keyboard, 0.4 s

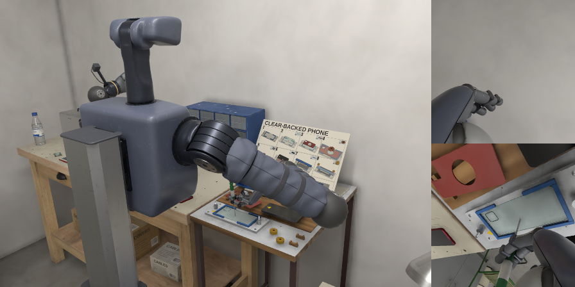R 40 574 1171, -95 -4 31, -4 100 2, 48, tips 15 13 124, 25 76 125, 4 77 125, -10 43 56, -22 41 51. L -293 175 1466, 97 -17 15, 17 14 -98, 96, tips 15 12 123, 21 -106 124, 4 -106 125, -13 -107 122, -28 -104 102. Base. Camera 701, -1 32 95, 100 4 0

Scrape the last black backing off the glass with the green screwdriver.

R> a5 w3 x15
